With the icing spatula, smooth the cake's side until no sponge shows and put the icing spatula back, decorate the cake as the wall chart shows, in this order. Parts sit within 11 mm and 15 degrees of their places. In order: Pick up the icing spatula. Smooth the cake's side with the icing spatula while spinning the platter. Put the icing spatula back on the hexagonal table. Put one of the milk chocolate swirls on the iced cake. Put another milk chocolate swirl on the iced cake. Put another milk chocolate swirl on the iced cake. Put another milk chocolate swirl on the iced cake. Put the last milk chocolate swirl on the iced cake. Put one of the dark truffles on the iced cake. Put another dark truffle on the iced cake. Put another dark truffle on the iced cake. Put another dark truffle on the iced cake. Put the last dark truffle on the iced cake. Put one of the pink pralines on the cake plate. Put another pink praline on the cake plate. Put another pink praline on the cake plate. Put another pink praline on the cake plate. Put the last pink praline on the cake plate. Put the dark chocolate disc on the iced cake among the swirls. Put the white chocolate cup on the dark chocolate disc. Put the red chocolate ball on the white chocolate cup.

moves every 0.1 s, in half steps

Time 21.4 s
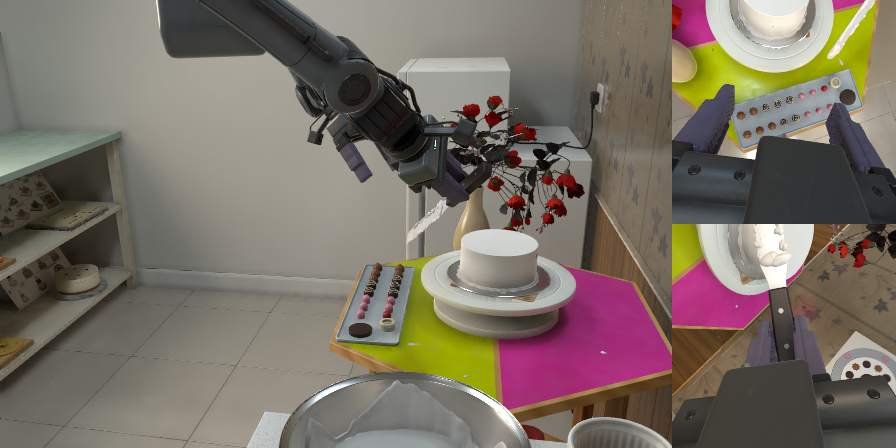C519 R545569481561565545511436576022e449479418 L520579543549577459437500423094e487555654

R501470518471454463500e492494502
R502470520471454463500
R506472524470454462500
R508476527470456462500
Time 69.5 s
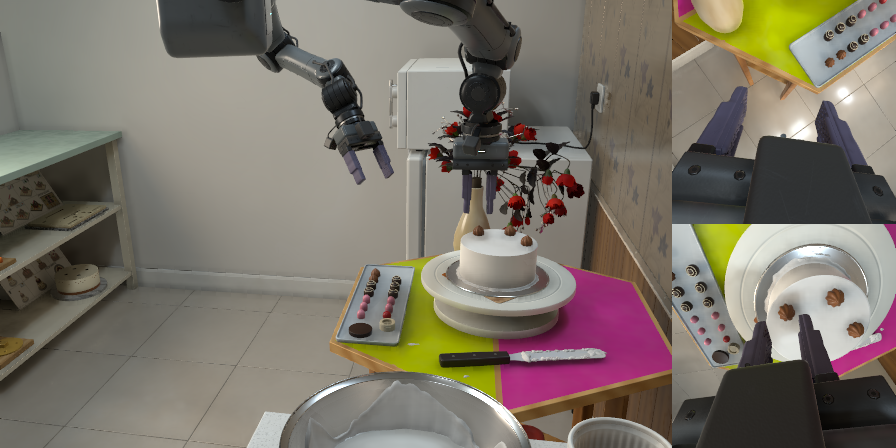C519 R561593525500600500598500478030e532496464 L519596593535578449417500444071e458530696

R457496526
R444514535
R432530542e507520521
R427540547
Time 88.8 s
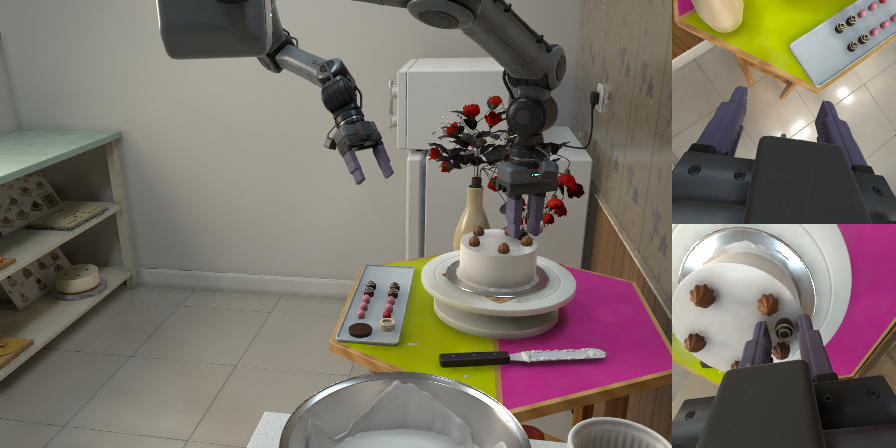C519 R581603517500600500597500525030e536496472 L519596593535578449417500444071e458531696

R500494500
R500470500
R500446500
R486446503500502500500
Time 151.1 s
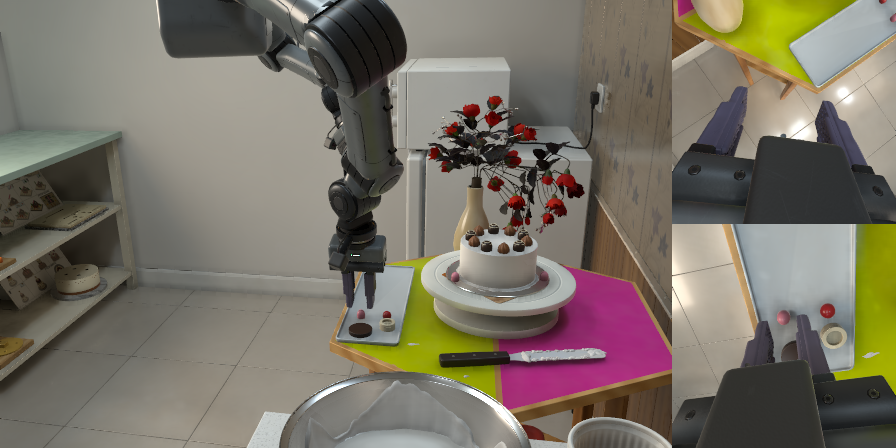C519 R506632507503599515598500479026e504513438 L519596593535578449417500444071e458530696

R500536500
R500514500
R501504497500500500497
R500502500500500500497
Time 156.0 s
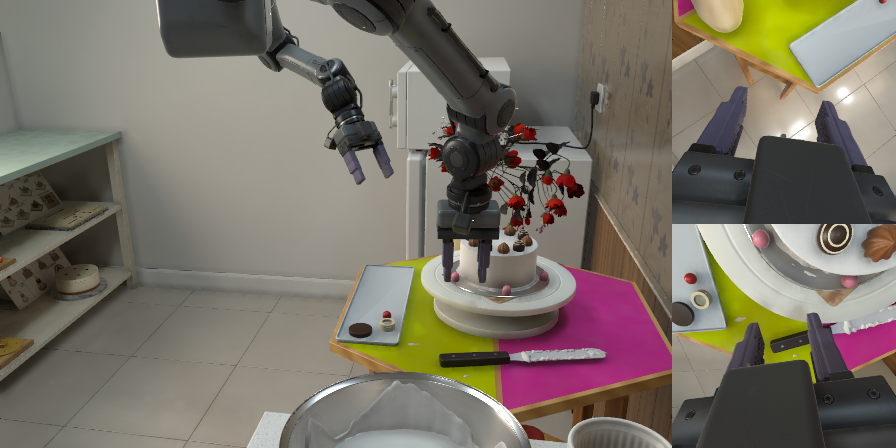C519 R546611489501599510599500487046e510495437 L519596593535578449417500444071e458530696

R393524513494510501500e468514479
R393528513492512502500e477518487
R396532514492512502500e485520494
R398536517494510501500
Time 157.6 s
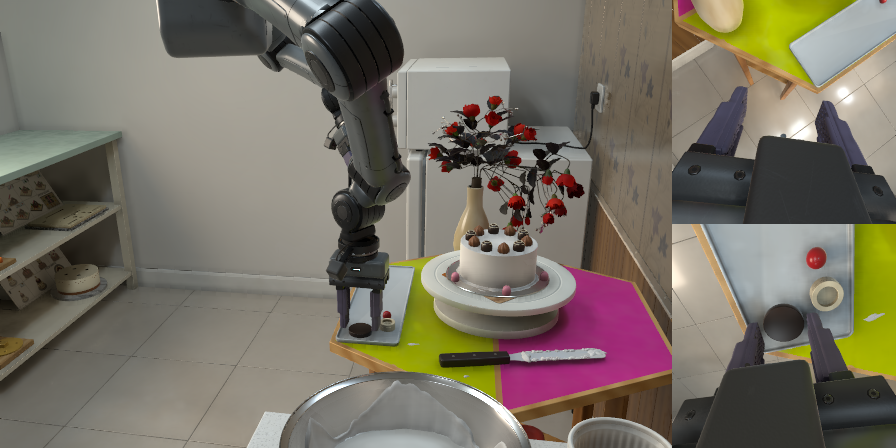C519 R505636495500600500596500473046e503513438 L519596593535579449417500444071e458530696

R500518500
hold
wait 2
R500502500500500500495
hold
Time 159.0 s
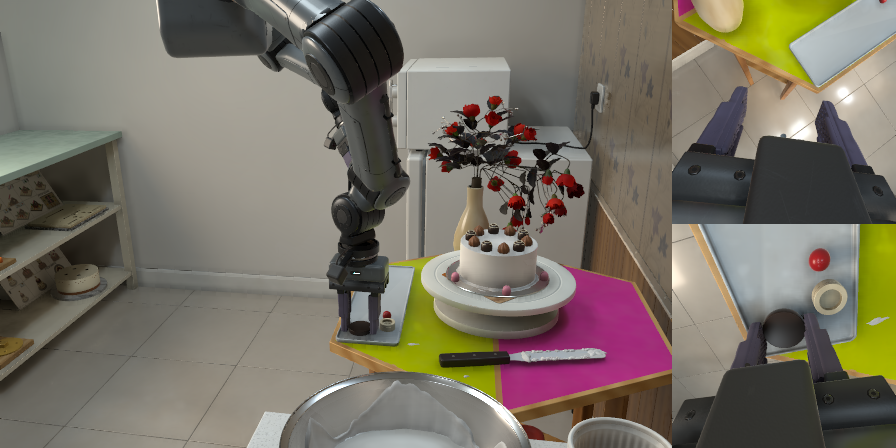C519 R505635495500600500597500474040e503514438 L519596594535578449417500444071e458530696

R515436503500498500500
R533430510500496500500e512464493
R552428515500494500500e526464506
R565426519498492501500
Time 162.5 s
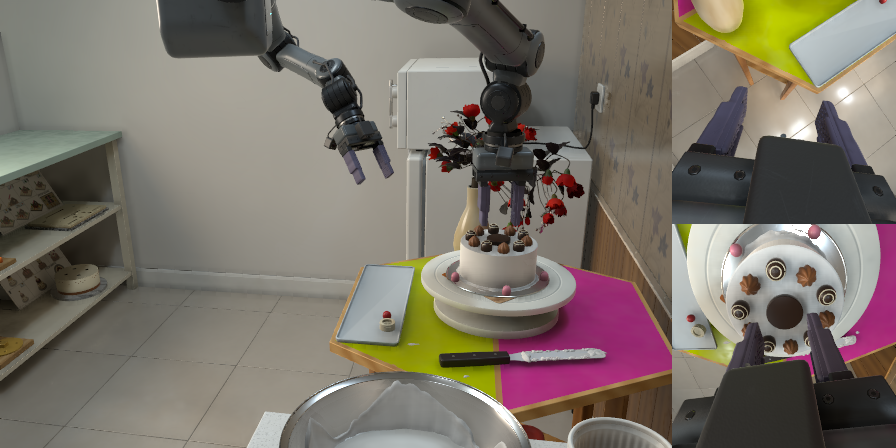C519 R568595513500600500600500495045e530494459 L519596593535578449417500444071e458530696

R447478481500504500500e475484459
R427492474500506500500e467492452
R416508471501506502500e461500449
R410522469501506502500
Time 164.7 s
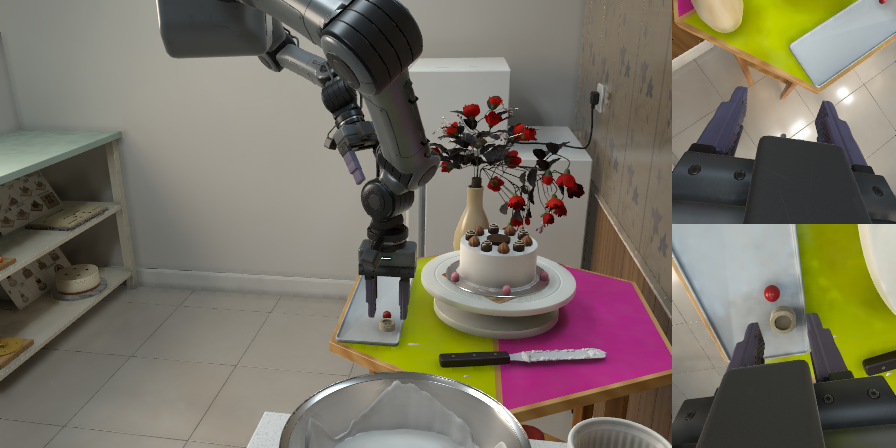C519 R518633498500600500598500479045e509512441 L519596593535578449417500444071e458530696

R498534501
R500514500
hold
R500502500499500498495
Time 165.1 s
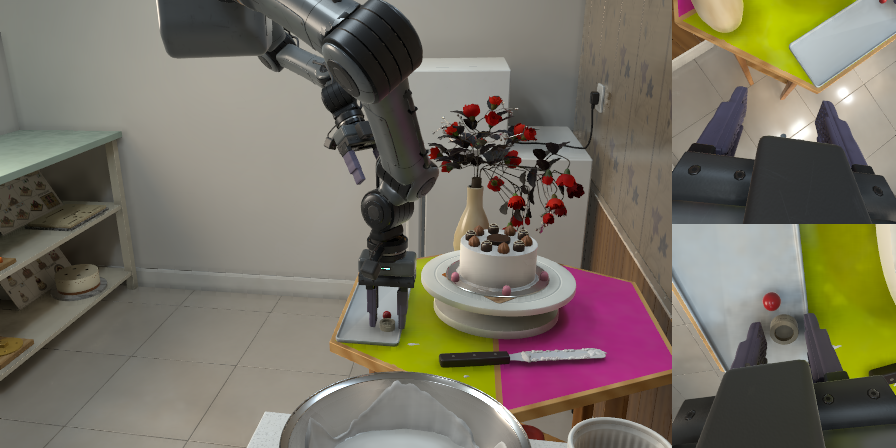C519 R518636498500600500598500479035e509515443 L519596593535578449417500444071e458530696

hold
R498500501500500500495
hold
R500500500500500500495
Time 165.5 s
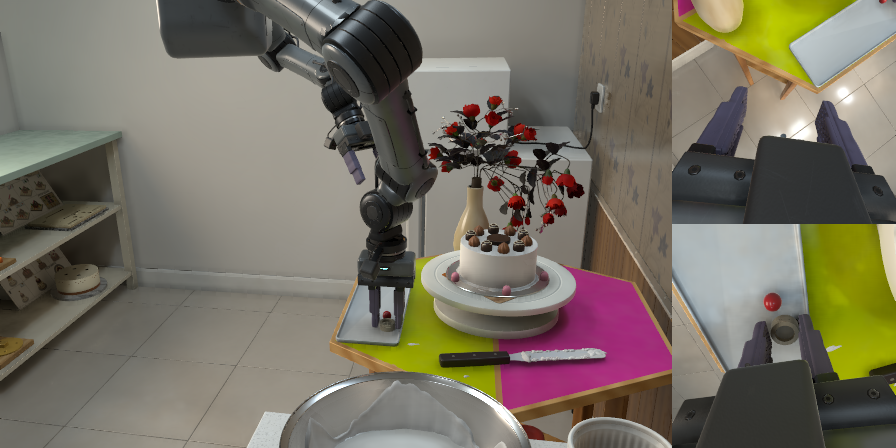C519 R518636498500600500598499479028e509515443 L519596593535578449417500444071e458530696

hold
R500496500500500500495
R500476500e502482492
R502452499e499468482
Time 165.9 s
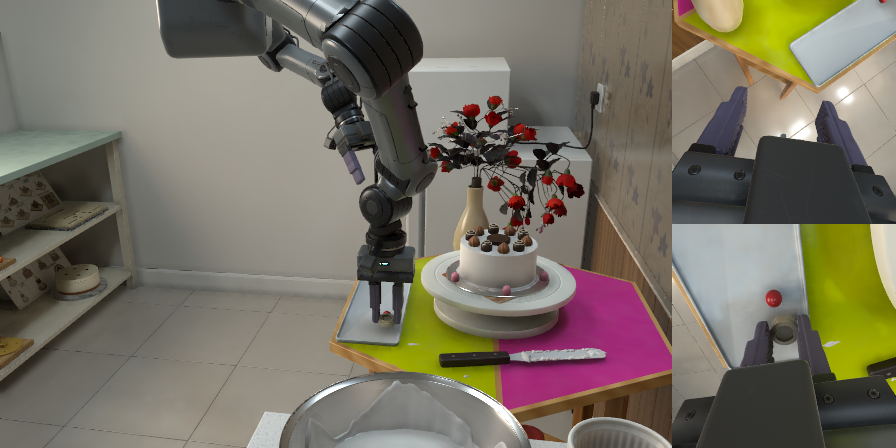C519 R518633498501600500598499479027e509514442 L519596594535578449417500444071e458530696

R514434501e500464484
R527424508e506460485
R544416514e516458496
R559414516e523460505
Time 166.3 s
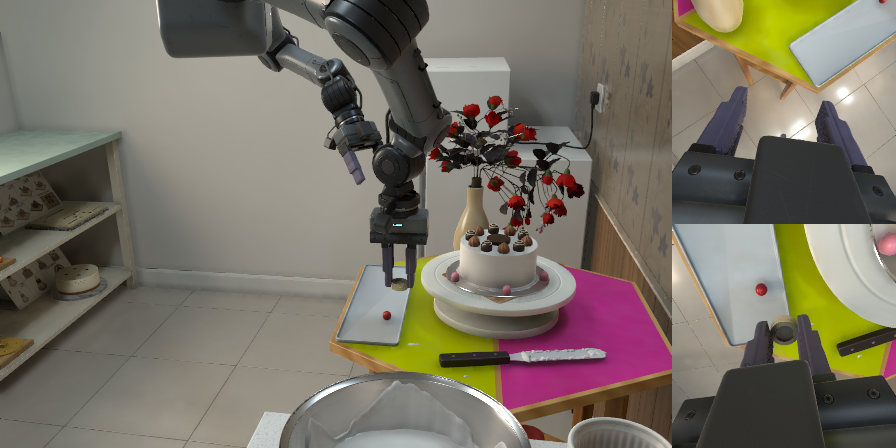C519 R525615500501600500598499479027e510505440 L519596593535578449417500444071e458530696

R568418520e530462513
R572422522e533462518
R577426524e536462524
R582434526e539464529
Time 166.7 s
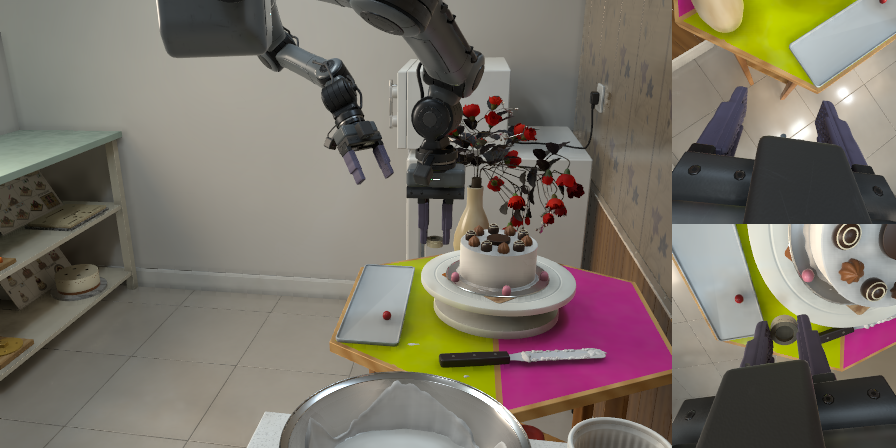C519 R541598505501600500598499479027e517496443 L519596593535578449417500444071e458530696

R591444528
R593454529
R591470530
R586488528
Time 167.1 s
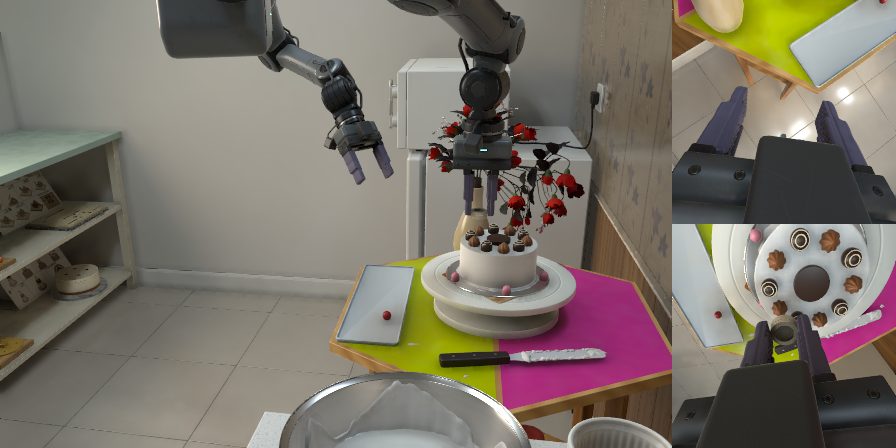C519 R561590512500600500598500479027e526492453 L519596593535578449417500444071e458530696

R563512520
R539532513
R516546505
R505548502e505516513
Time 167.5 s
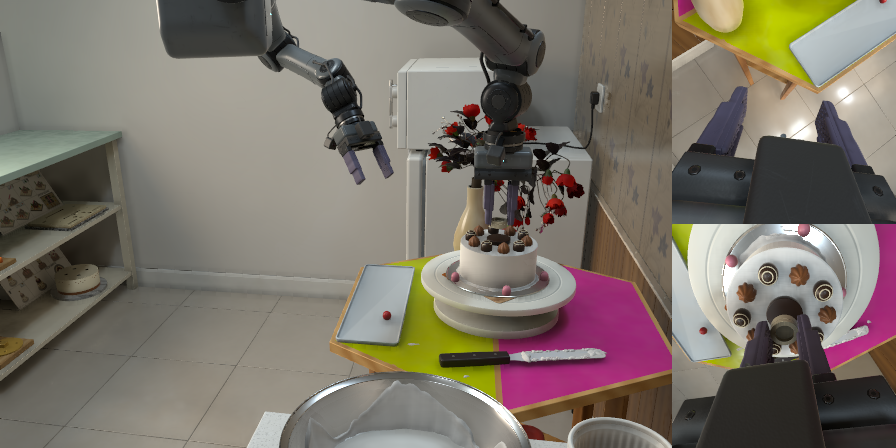C519 R569597514500600500598500479027e530495461 L519596593535579449417500444071e458530696

R500534500e501512506
R500518500e498510501
R499510498e496504497
hold
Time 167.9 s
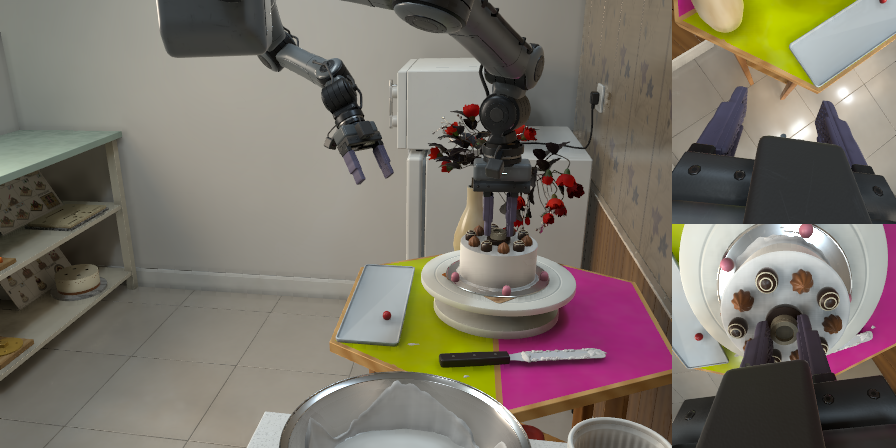C519 R569601514500600500598499479027e531497462 L519596593535578449417500444071e458530696

hold
hold
R500498500500500500510
R500498500500500500505
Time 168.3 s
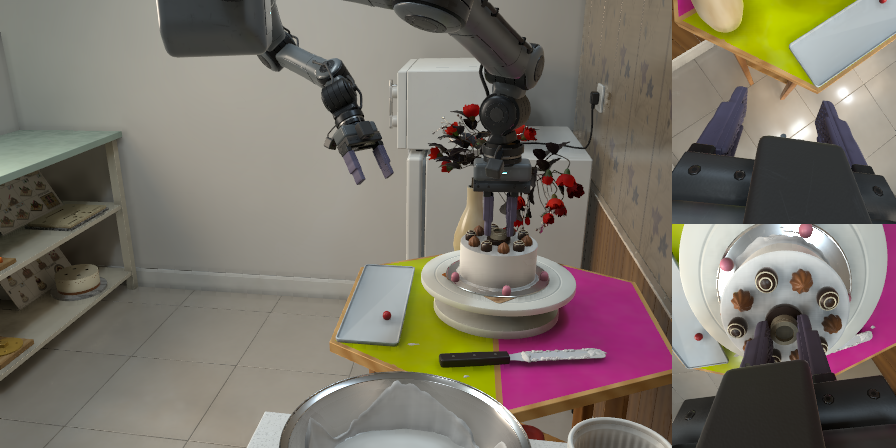C519 R569601514501600500598499479027e531497462 L519596593535578449417500444071e458530696

hold
hold
R500496500
R500470500
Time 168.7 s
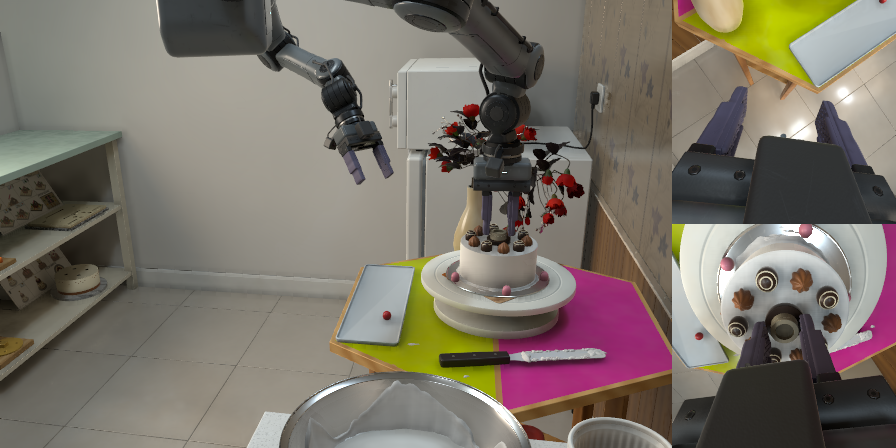C519 R569600514500600500598500479032e531497462 L519596593535578449417500444071e458530696

R500446500
R490446499
R471462497
R449484494
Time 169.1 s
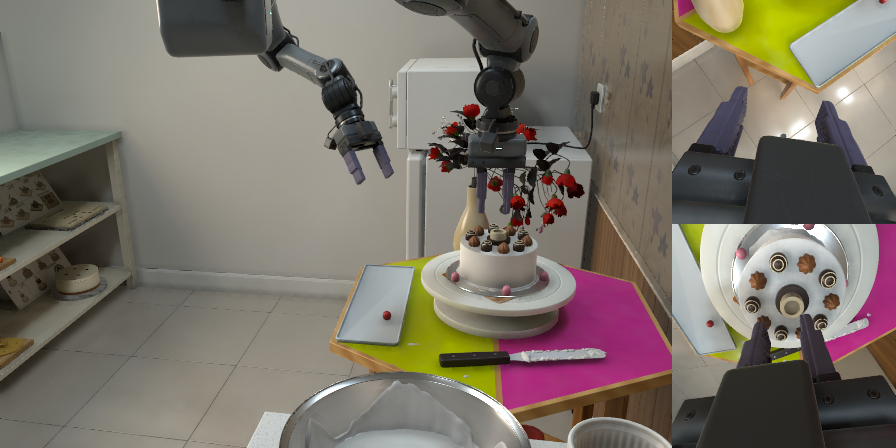C519 R565589513501600500598499479032e529492457 L519596593535578449417500444071e458530696

R429500491
R415518487e473504463
R411532487
R414544488
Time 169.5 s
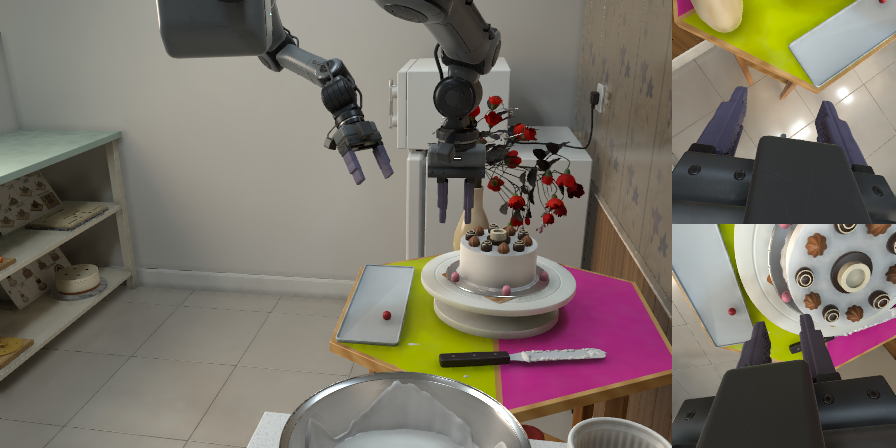C519 R546594511501600500598499479032e523493450 L519596593535578449417500444071e458530696

R419554490
R424562489
R430566488
R434572488
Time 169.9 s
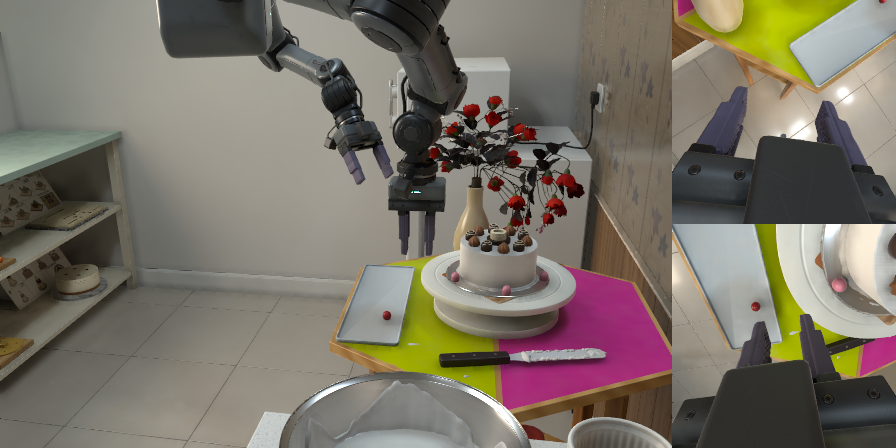C519 R530608508501600500598499479032e518502445 L519596593535579449417500444071e458530696

R440574490e482538496
R448576492e487536500
R458572494
R472562495
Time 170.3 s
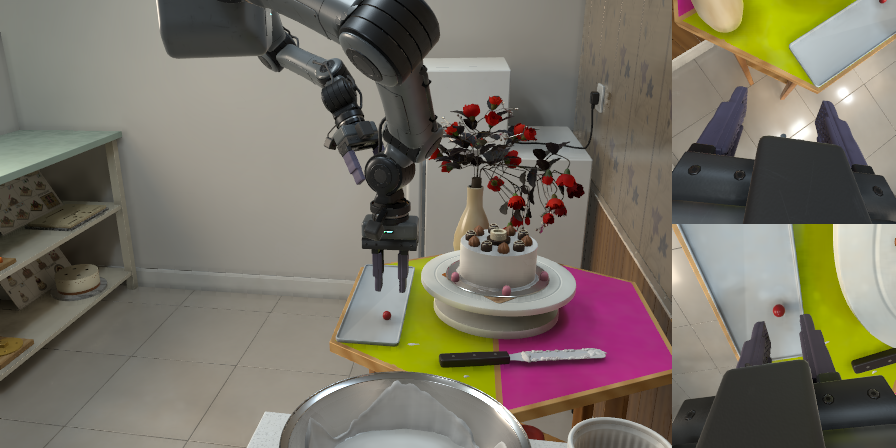C519 R519625506500600500598500479032e514510445 L519596593535579449417500444071e458530696

R486546496
R496524500
R498508501
hold
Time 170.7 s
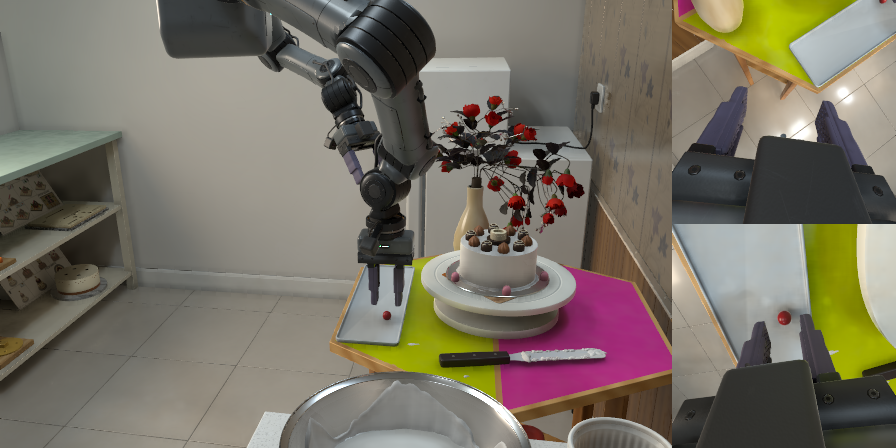C519 R518630506501600500598499479032e513514446 L519596593535578449417500444071e458530696

hold
R502522499501500502496
R502542499
R498534501
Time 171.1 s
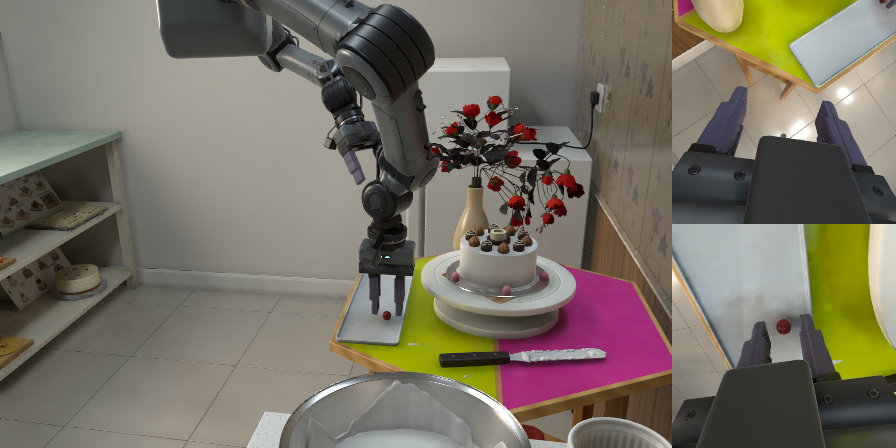C519 R518635506500600500598500479031e513516448 L519596594535579449417500444071e458530696

R499514498
R502504499500502500496
hold
R500500500500500500496
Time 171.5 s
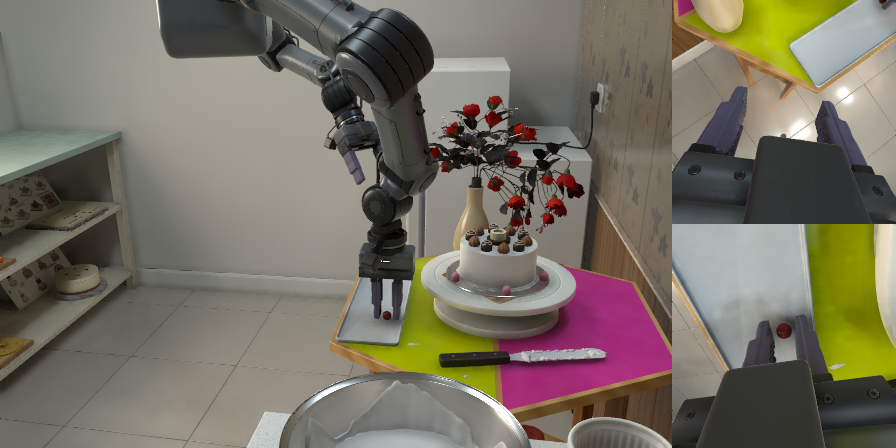C519 R518636506500600500598500478020e513518448 L519596593535578449417500444071e458530696

hold
R500500500500500500496
hold
R500500500500500500496
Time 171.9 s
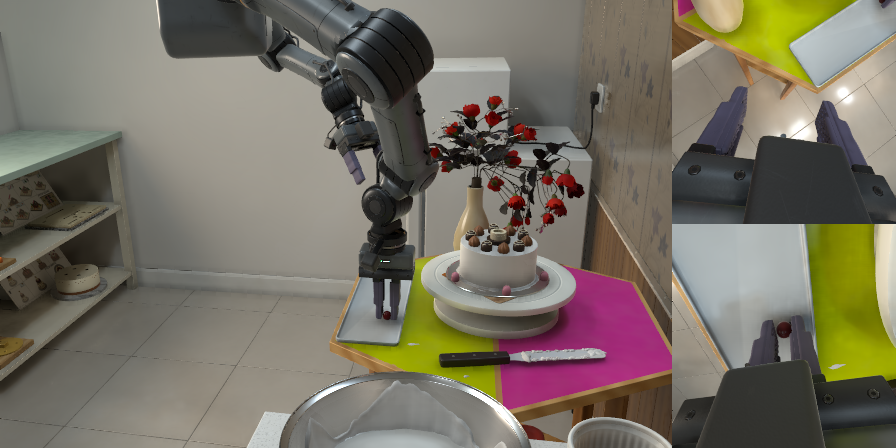C519 R518636506500600500598500479016e513518448 L519596593535578449417500444071e458530696

R500496500
R500476500500500500496e503484494
R502452499e503470485
R515434499500500500505e504462482
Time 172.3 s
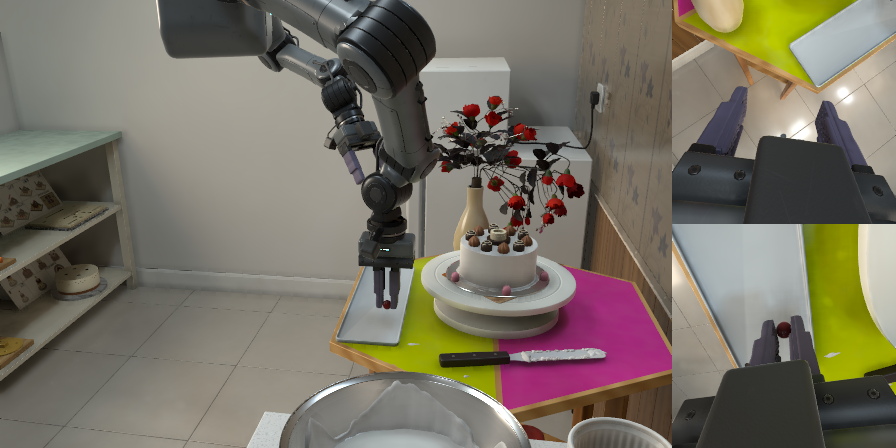C519 R519629506500600500598500478015e513514447 L519596593535578449417500444071e458530696

R528424501e506458485
R545418503e511456492
R559416504e516454496
R568418504e520456503
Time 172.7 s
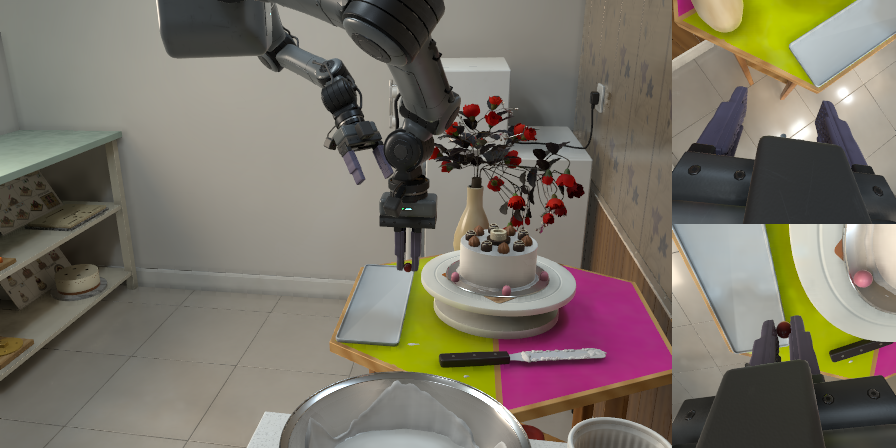C519 R530611507500600500598500479015e515504444 L519596593535578449417500444071e458530696

R574422505e523454508
R577428508e527456515
R582432512
R587440514
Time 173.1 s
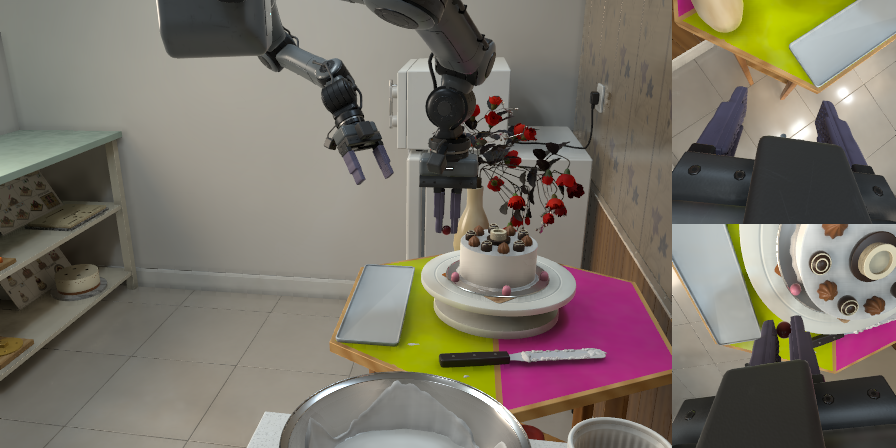C519 R547595509500600500598500479015e521495447 L519596593535578449417500444071e458530696

R591450516
R588464520
R582480521
R563506516
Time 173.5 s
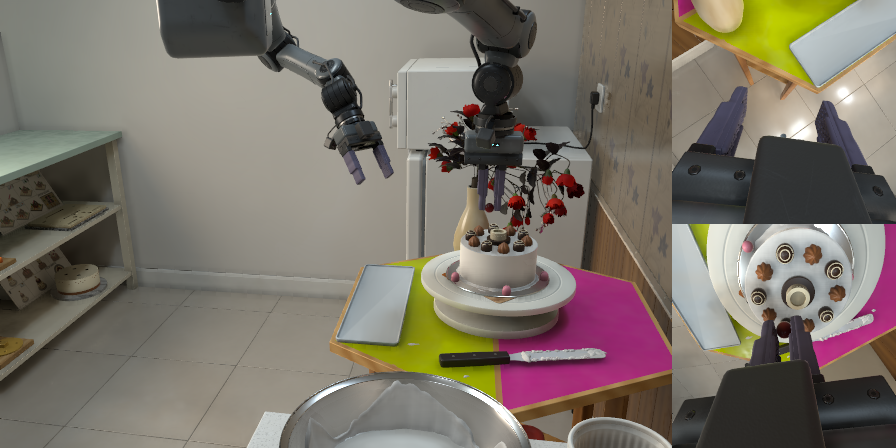C519 R566588513499600500598501479015e528491456 L519596593535578449417500444071e458530696

R539528508
R516544505e512514521
R505548502
R500536500
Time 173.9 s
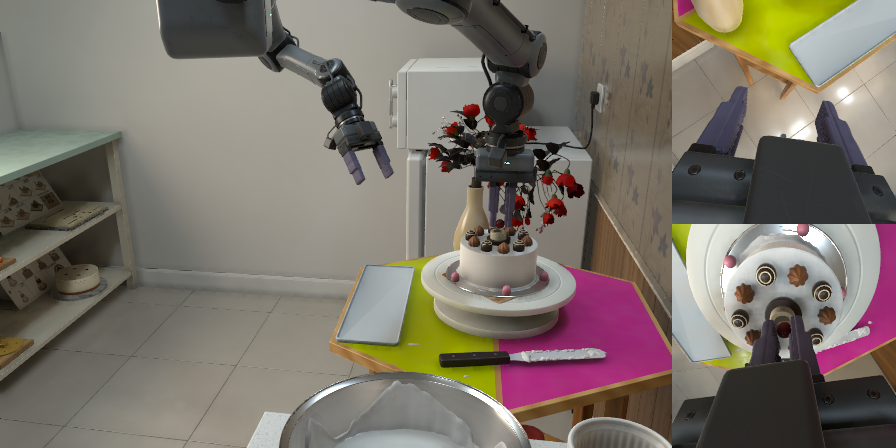C519 R569597514499600500598501479015e531495461 L519596593535578449417500444071e459530696

R499520498
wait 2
R500500500
hold
R500500500500500500540
R500500500500500500540
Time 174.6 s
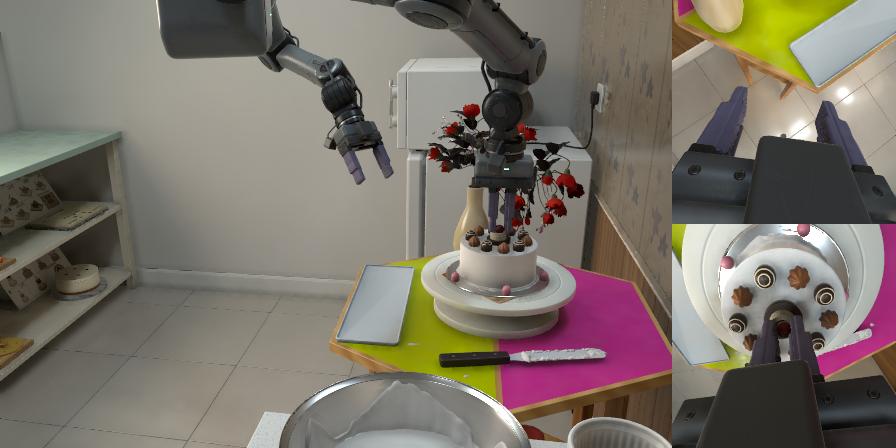C519 R569599514500600500598500479015e531496461 L519596593535578449417500444071e459530697

R500500500500500500540
R500500500500500500540
R500500500500500500531
hold
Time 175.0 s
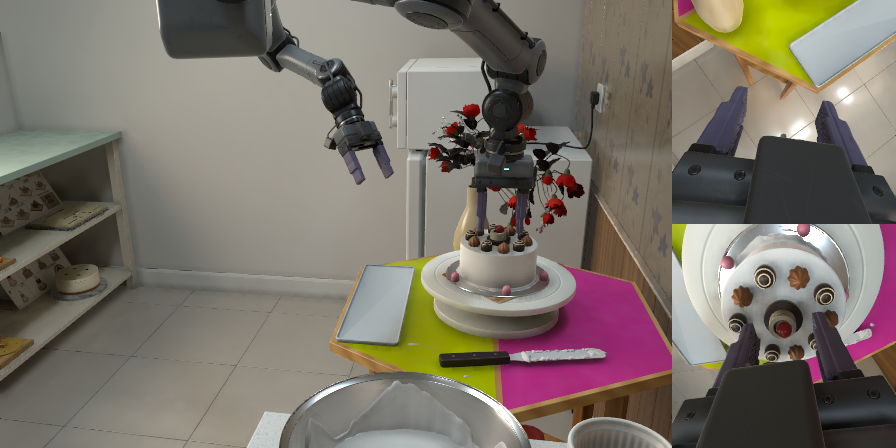C519 R569599514500600500598500479055e531496461 L519596593535578449417500444071e459530697

hold
hold
R500496500
R500470500
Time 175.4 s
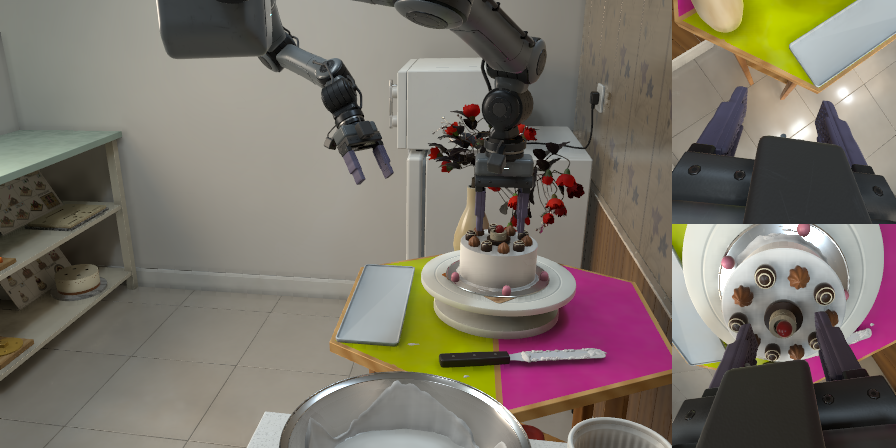C519 R569598514499600500598501479060e531496461 L519596593535578449417500444071e459530697

R499444498
R495436491500504500500
R485444481500510500500
R471454463500512500500e471472455
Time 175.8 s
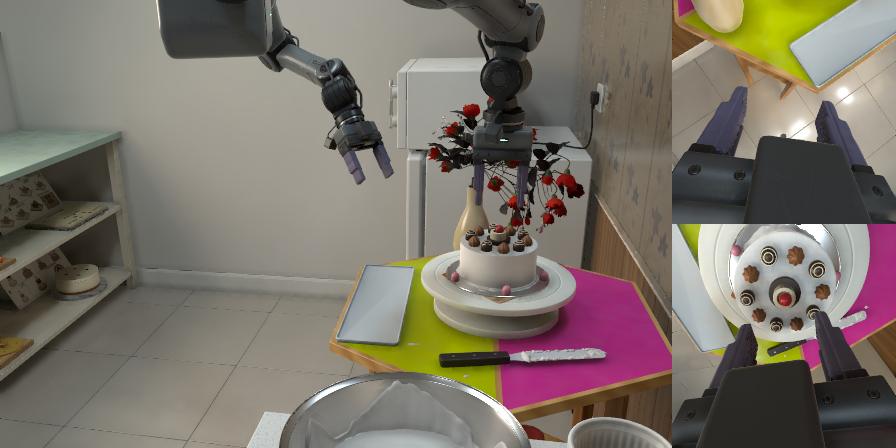C519 R567585511500600500597500474060e528490456 L519596594535578449417500444071e459530697

R460460447500514500500e464460447
R450468434500516500500e452464437
R448474430501516502500e441480434
R446476431499516503500
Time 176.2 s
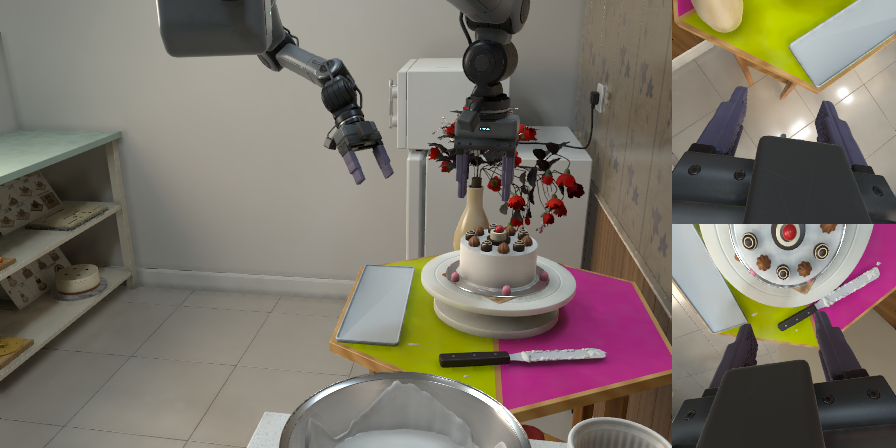C519 R556578496500600501593500462060e518483442 L519596593535578449417500444071e458530696

R451478436498516501500
R461482449500512500500
R470486462500508500500
R482492480500506500500
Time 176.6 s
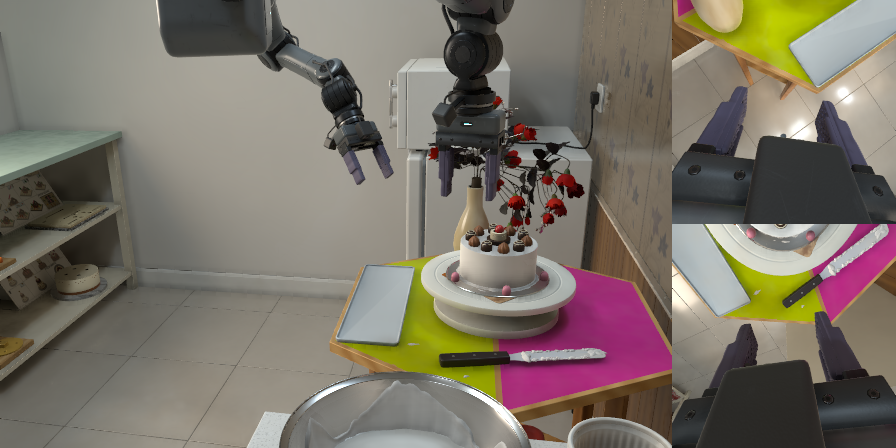C519 R548574486501600500589500455060e505482432 L519596593535578449417500444071e458530696

hold
hold
hold
hold
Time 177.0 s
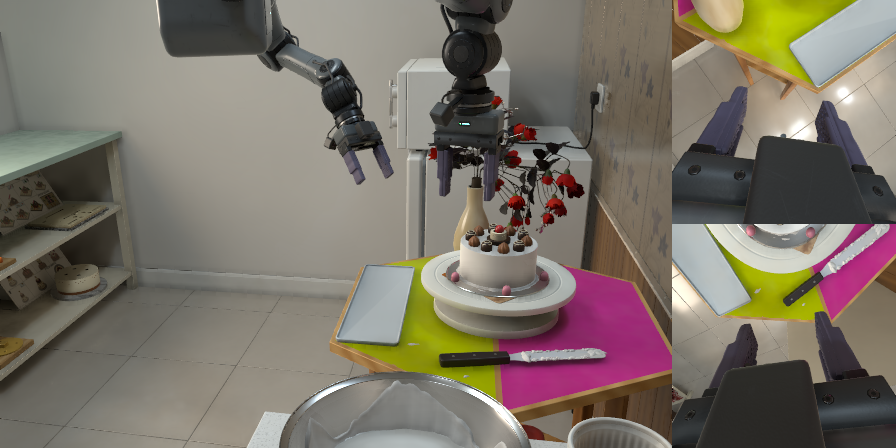C519 R548574485500600500589500454060e504482432 L519596593535578449417500444071e458530696

hold
hold
hold
hold
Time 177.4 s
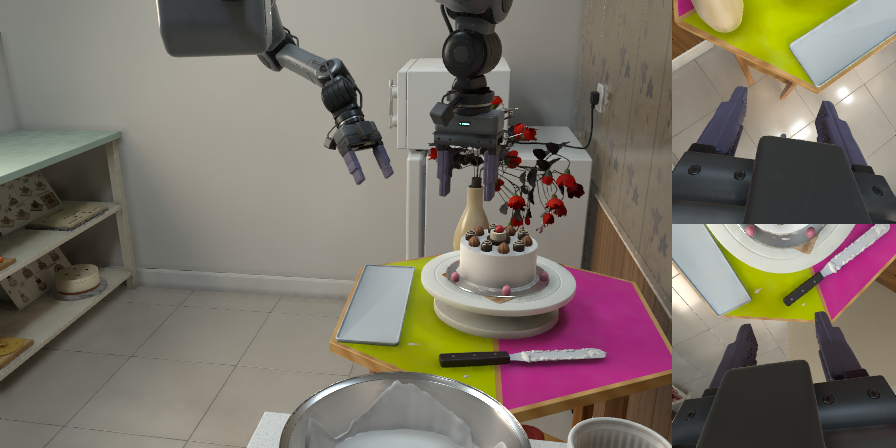C519 R548574486500600500589500454060e504482432 L519596593535578449417500444071e458530696

hold
